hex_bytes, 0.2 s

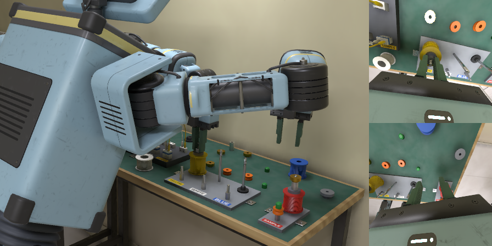R 314 441 1256, 0 100 0, 92 0 -38, 42. L 62 506 1353, -1 100 0, 73 1 -68, 16. Base. Camera 605, 1 30 95, 100 -3 0

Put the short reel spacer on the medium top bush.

8008008008008008009E87FF7FE805800800800FFF800800800
